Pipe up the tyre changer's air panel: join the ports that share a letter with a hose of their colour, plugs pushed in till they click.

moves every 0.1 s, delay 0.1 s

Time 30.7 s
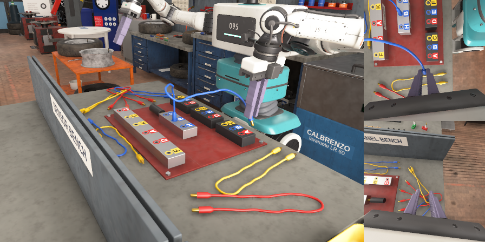C523 R430548580460589479454500589030e485523653 L549578453488598515580500560014e628521420

L489514538521513512500
L490517535521513511500
L492519527516509508500
L495519518510505505500
L497515511504503503500
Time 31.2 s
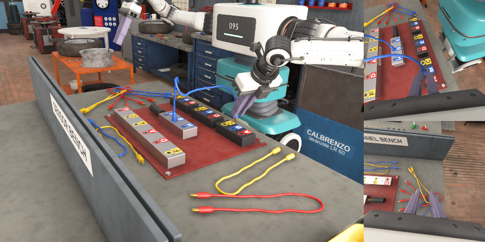C523 R430548580460589480454500589030e485523653 L543586474477581554592500539014e632526421

L498511506
hold
hold
hold
hold
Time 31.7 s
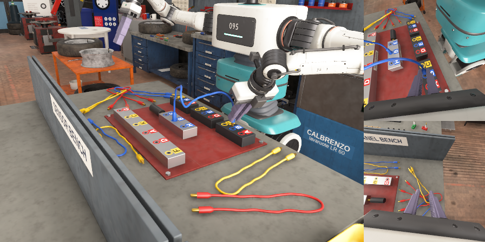C523 R430548580460589479454500589030e485523653 L543590476477579556593501538014e631526421

hold
hold
L500501498
L500501497500500501500
L501502498
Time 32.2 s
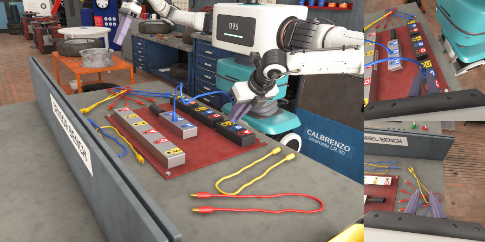C523 R430548580460589479454500589030e485523653 L543590475477579556593501538014e631526421

L501504499
L500506500
L500508500
L500509500
L500511500
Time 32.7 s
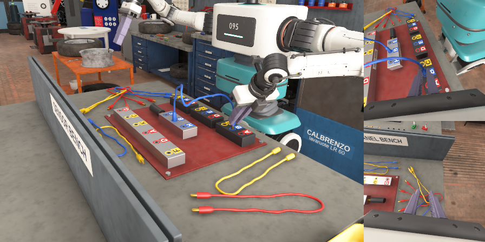C523 R430548580460589479454500589030e485523653 L543593475476579556593501538014e631527421

L501514500499500499500
L501516500498500498500e494498498
L502517500e493498497
L503518500497500497500
L503517499
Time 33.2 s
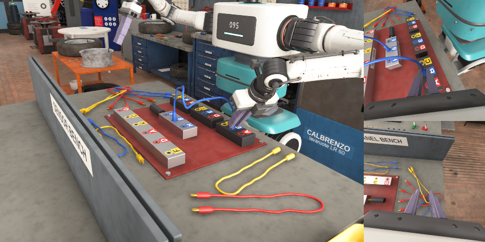C523 R430548580460589479454500589030e486523654 L543596475476579556593502538014e631526421

L502514499
L501507499498500499500
L500500500499500500500
L500498500
hold
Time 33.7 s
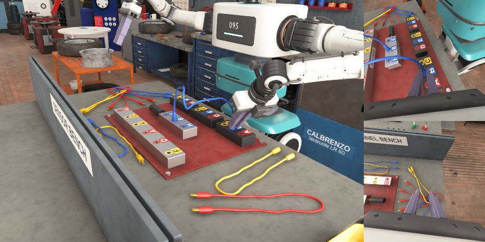C523 R430548580460589480454500589030e486523654 L543596475476579556592501538014e631527421

L500498500500500500500
hold
hold
L500498500500500500511
hold
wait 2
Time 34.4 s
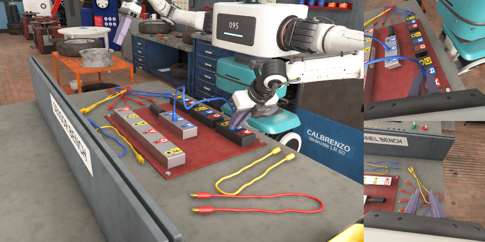C523 R430548580460589480454500589030e486523654 L543596475476579556592501538017e631526421

hold
hold
L500500499
L501494497
L503487493500500500510
L506476487499501500500
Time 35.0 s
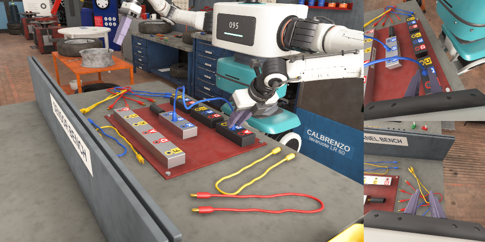C523 R430548580460589479454500589030e486523654 L543593474476579556593501538025e632526422

L508466481497503499500
L512457476493507497500
L513454472489511495500
L509461467485515495500
L502473464483518495500
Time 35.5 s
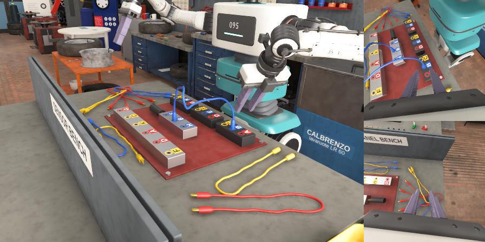C523 R430548580460589479454500589030e486523654 L549573462486587547597502526035e631523421

L494489460481519496500e466477490
L487501457479520498500
L484507456477520500500
L483509457477521501500
L481510457478521504500
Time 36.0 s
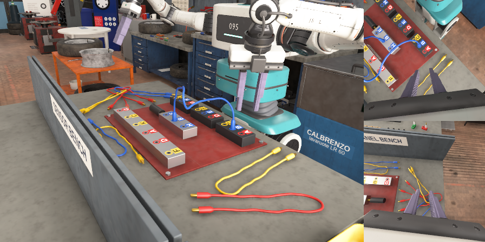C523 R430548580460589480454500589030e485524653 L544570439501599513599501489035e615514417

L480511457478521506500
L480513458478520507500
L480513459479520509500
L479514460480521511500
L479515461481521512500
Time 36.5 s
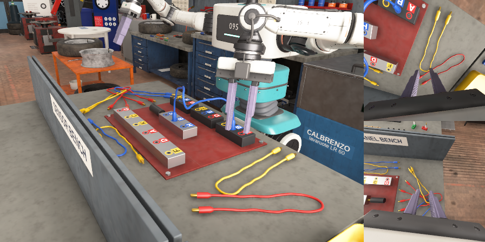C523 R430548580460589479454500589030e485524653 L533576416486596476588500452035e616517417

L478516463482521514500
L478517465483521516500
L478519468485521517500
L479520470486521518500
L481521473487520518500
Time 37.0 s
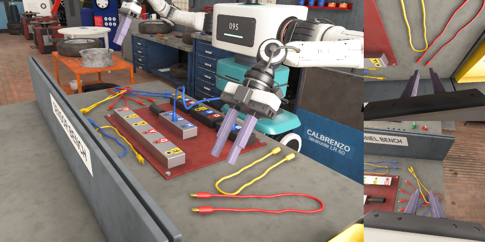C523 R430548580460589479454500589030e485524653 L521585396450577460562500422035e631526421

L483522476489519518500
L486520482492517517500
L491518488494514514500
L495513494496509510500
L498509498499506506500
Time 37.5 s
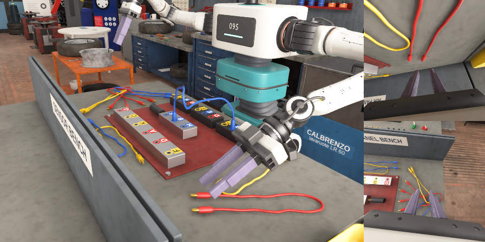C523 R430548580460589479454500589030e485524653 L513596386420552469536499407035e633530422

L499504500
hold
hold
hold
L500505500500501499500
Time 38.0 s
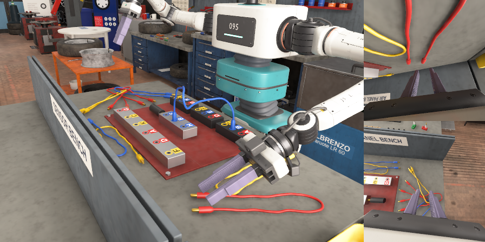C523 R430548580460589479454500589030e485524653 L513597386417549472532500405035e633530422

L501511500500502498500
L501518500500503497500
L501521500501504496500
L501517500501504497500
L500510500500502499465
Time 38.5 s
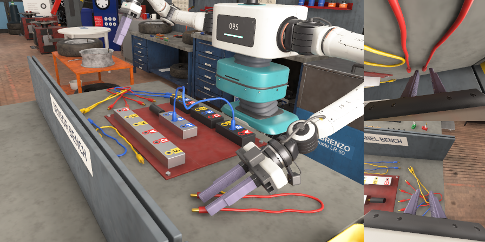C523 R430548580460589479454500589030e485524653 L513605385418553477527500404035e629530420

L501506500500501499500
L501502500
hold
L500500500
L499495500500498499500
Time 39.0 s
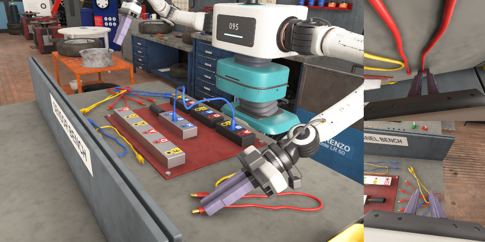C523 R430548580460589479454500589030e485524653 L513607386418553478526500403014e629531420

L499489500501497499500
L499486500501497499500
L500486500500496499500
L501487499500496499500
L500485501502491497500e505499501
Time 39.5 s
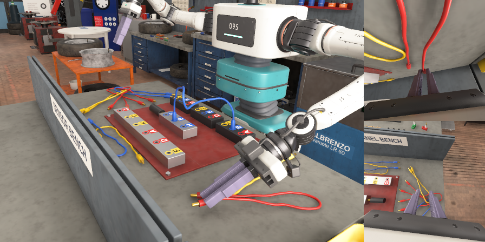C523 R430548580460589480454500589030e485524653 L513600385421555473532500405014e630526420

Re500501501 L499480502504481494500e500502500
L500476503505474492500e491498495
L501475504505472492500e477492491
L500476506506471492500e465487488
L500478509507471493500e456481489
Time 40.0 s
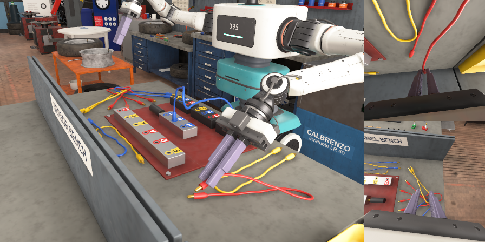C523 R430547580460589479454500589030e486523653 L513588388447568449570501429014e621523418

L499480512508471494500e449476492
L498479513508471494500
L497480515508471495500
L496482518509471496500
L495484520509471498500
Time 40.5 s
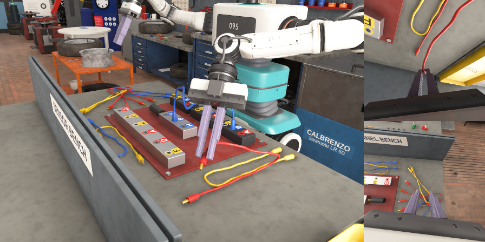C523 R430548580460589480454500589030e486523653 L512577396485580443597501476014e594511416

L494485522510472499500e456482511
L494486524510472500500e461482513
L493486525510472501500e465488513
L491489526510472502500e469494512
L490491526509472503500e474497511
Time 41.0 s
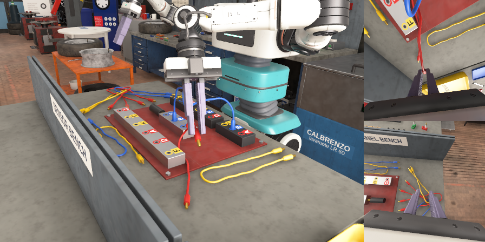C523 R430548580460589480454500589030e486523653 L508569410512590458596501530014e574504423

L490491526508472504500e477496511
L489492527508472505500
L488493528508472506500
L487494528508472507500
L486494528507472508500
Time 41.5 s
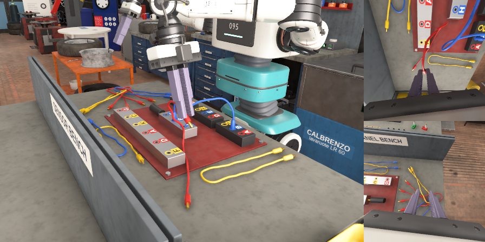C523 R430548580460589480454500589030e486523653 L502565425519596482567501574014e563503427

L486495528506472509500
L485496528505472509500e498497502
L485497527504471509500e500495502
L484497526503471510500
L484498526502472510500
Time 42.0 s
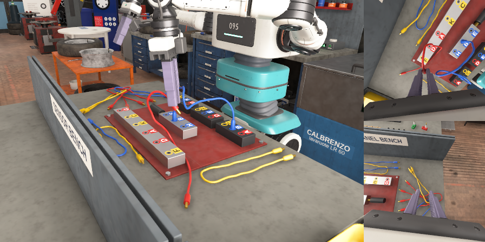C523 R430548580460589480454500589030e486523653 L494563440507600497519502598014e562502429

L484499526501472510500
L483500525500472510500
L483501524499472510500
L484501524498471510500
L484502524497471510500
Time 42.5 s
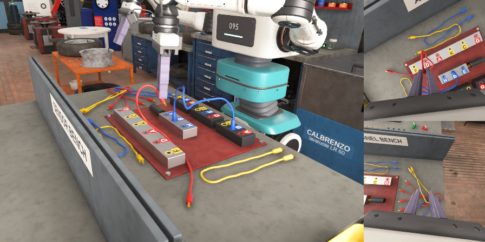C523 R430548580460589480454500589030e486523653 L485563454490599495465501594014e561500430

L484503522496472510500
L485505521495472509500
L485507521494471508500
L485508520493471507500
L487509519492472507500
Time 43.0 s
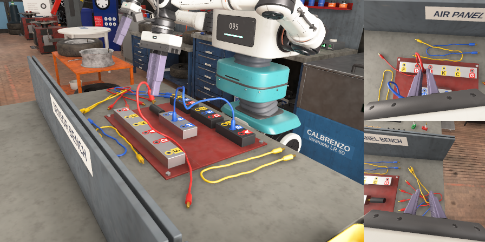C523 R430548580460589480454500589030e486523653 L476566465483596476422501562014e551496440

L488512517492472506500e470495536
L489515515491472505500
L491519511491472504500
L494526505491472503500
L497532497491475502500
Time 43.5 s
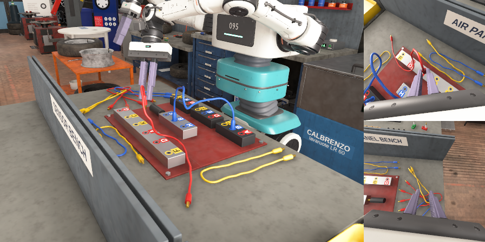C523 R430548580460589480454500589030e486523653 L471576472494588454401501513014e534499461

L501536490493481502500
L502532488496488501500
L501521491e496511502
L501510496500499500500
L500503499
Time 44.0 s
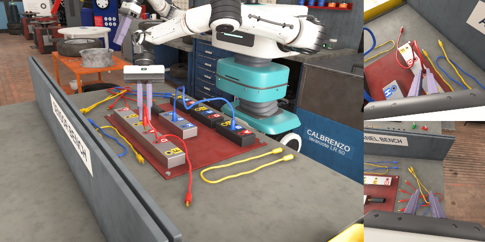C523 R430548580460589480454500589030e486523653 L471590468504585447400500493014e529508466

hold
hold
hold
L501501500
L501504500499500499500
L500507500
